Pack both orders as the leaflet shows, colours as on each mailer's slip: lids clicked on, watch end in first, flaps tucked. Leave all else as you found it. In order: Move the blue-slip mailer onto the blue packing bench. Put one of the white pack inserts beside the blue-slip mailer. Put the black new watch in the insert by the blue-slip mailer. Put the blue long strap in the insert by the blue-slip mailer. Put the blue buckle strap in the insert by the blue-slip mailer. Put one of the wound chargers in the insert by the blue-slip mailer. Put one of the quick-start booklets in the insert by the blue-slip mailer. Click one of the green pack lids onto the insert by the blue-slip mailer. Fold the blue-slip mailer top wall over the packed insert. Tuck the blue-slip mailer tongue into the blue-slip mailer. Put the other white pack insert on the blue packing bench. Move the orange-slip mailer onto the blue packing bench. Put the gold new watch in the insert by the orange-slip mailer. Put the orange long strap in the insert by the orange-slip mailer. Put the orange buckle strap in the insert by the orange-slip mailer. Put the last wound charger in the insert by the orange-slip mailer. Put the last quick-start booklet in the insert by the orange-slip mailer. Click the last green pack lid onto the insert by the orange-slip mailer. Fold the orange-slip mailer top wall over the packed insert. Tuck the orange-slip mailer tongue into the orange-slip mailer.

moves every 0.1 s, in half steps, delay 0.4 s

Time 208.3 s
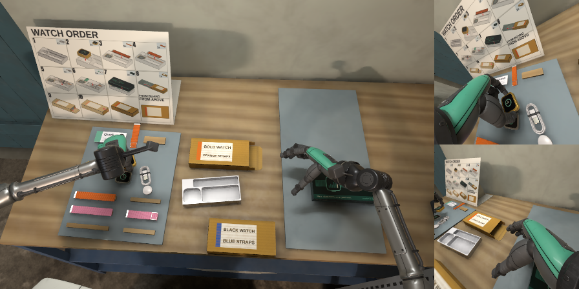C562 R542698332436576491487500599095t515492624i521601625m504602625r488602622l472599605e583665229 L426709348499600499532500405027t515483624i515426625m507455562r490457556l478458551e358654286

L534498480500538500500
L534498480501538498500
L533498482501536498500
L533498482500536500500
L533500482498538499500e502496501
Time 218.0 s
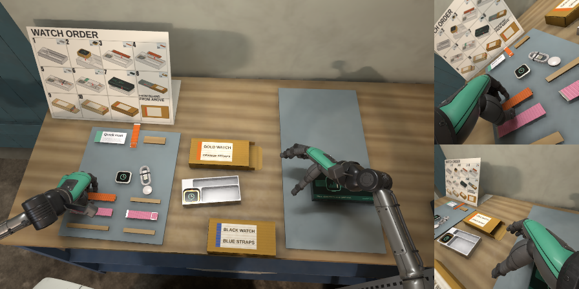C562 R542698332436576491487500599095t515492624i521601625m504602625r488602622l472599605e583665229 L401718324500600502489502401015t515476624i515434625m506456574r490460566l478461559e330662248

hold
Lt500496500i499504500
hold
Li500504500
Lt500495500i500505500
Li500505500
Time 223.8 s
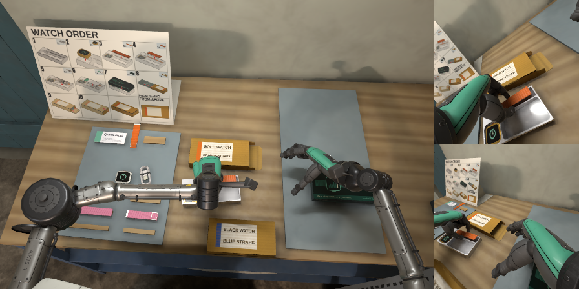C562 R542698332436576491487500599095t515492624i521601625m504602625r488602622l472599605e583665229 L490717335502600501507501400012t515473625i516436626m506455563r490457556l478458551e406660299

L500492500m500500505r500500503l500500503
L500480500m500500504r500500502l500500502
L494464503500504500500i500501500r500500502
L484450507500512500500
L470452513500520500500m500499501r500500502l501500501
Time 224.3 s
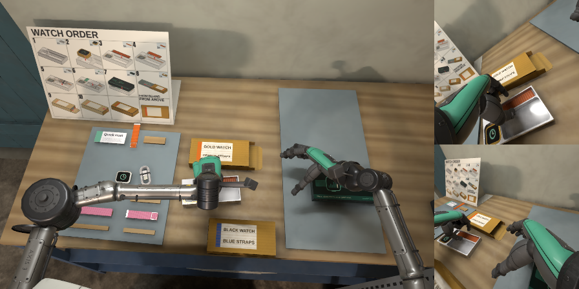C562 R542698332436576491487500599095t515492624i521601625m504602625r488602622l472599605e583665229 L490717335502600501507501400018t515476624i515430625m506457571r490459563l478460557e406660299

L457472519500530500500
L450490522500536500500e427494495
L449498524500536500500e429498491
L449500524500536500500e429502487
L450500522500538500500
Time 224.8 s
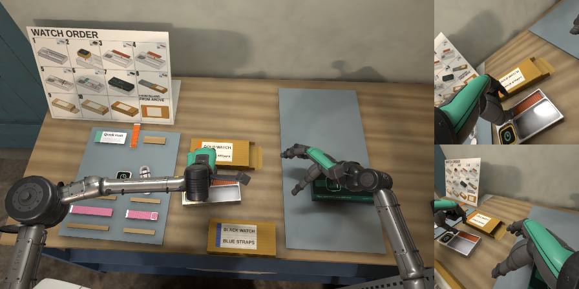C562 R542698332436576492487500599095t515492624i521601625m504602625r488602622l472599605e583665229 L485707337502600501496501400018t515476624i515430625m506457574r490459566l478460559e400657299

L450500522500538500500
L450500522500538500500
L449498524500536500500
L449498524500536500500
L449500524500538500500
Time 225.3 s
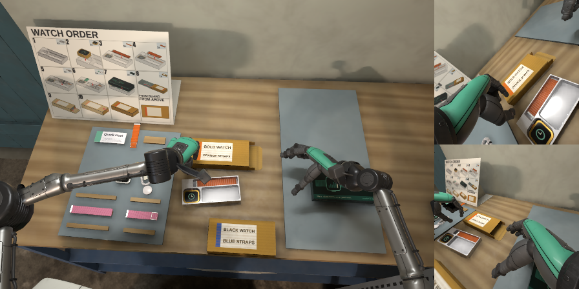C562 R542698332436576492487500599095t515492624i521601625m504602625r488602622l472599605e583665229 L472706344502600501462501408018t515476624i515430625m506456574r490459566l479460559e381657297

L450500522500538500500
L450498522501536498500
L449498524501536498500
L449498524500538500500e484508491
L449500524500538500500e491506495
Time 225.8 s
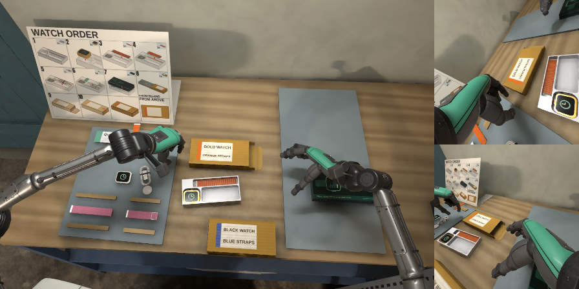C562 R542698332436576492487500599095t515492624i521601625m504602625r488602622l472599605e583665229 L458706350502600500433501426018t515476624i515430625m506456574r490459566l479460559e368660292

L449500524502538501500
L449500524502538501500
L450500522500538500500
L450498522500538500500
L450502522502536501500
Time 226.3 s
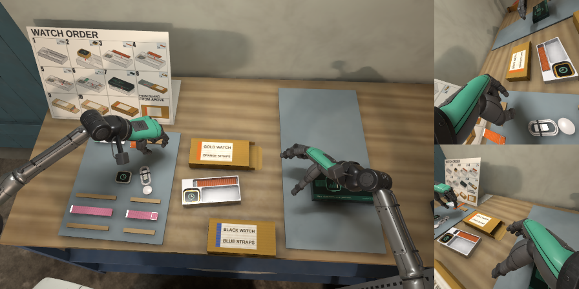C562 R542698332436576491487500599095t515492624i521601625m504602625r488602622l472599605e583665229 L445706357502600500412502453018t515476624i515430625m506456574r490459566l479460559e362663289

L450502522502536501500
L456512521502534501500
L462526518500528500500l500501501
L475528511500520500500
L490516506
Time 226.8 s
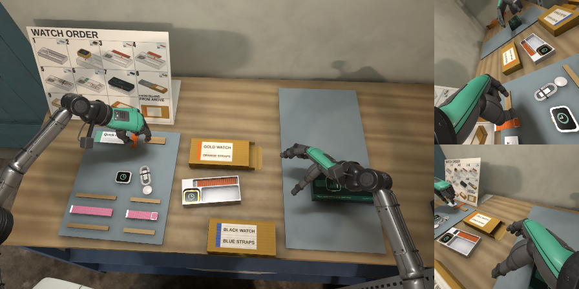C562 R542698332436576492487500599095t515492624i521601625m504602625r488602622l472599605e583665229 L431706363502600500401502486018t515476624i515430625m506456574r490459566l479460559e365666291

L497502501
hold
hold
L499522502t500499500i500502500
L496542502501500503500t501494499i501506499m500500499r500500498l500499498
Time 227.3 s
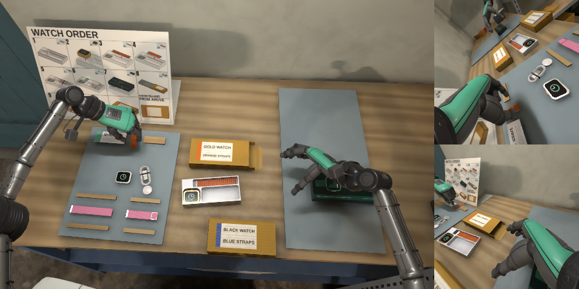C562 R542698332436576491487500599095t515492624i521601625m504602625r488602622l472599605e583665229 L424711367503600499400503505018t515476624i515430625m506456574r490459566l479461560e372668294

L496540502t500499500i500501500m500500501r500501500l500499500
L500524500m500500501e500504500
L501516498m500500501r500500501e498500499
L500512500
L500508500
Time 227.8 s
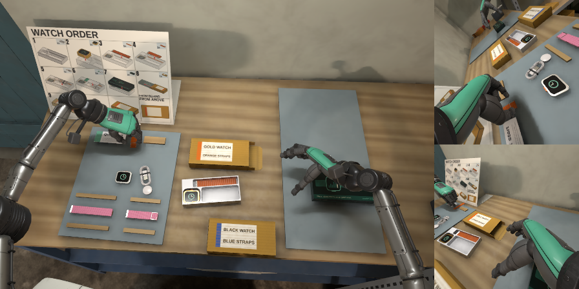C562 R542698332436576491487500599095t515492624i521601625m504602625r488602622l472599605e583665229 L424717367501600500400501505013t515473624i516434625m506456573r490459565l478461559e373669294

hold
hold
hold
Lt500495500i500505500
hold
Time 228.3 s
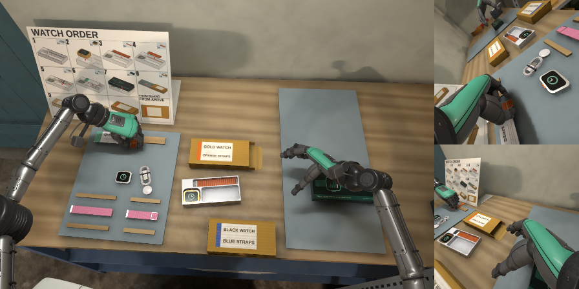C562 R542698332436576491487500599095t515492624i521601625m504602625r488602622l472599605e583665229 L424721367501600500400501505016t515475624i515432625m506456574r490460566l478460560e373671294

Li500505500
Lt500496500i500505500
Li501505500
Lt500497500i501505500
Lt500499500i500502500
Lt500495499i500506498m500500498r500500498l501500498
L498500492m500500497r500500497
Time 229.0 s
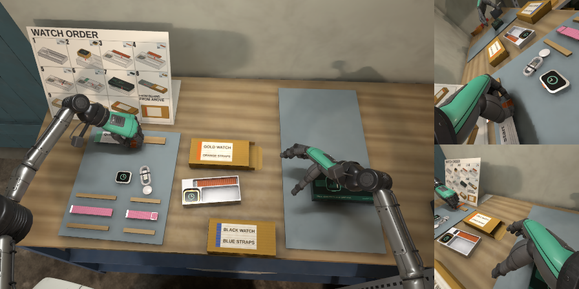C562 R542698332436576491487500599095t515492624i521601625m504602625r488602622l472599605e583665229 L424721367501600500400501505008t515470624i515438625m506456574r490460566l478460560e373671294

L498500480t500493498i501507498m500500497r500500497l501500497
L498500471m500500497r500500497
L497502468m500500497r500500497l500500498
L497502468m500500497r500500497l500500498
L496500470t501498500m500500497l500500498
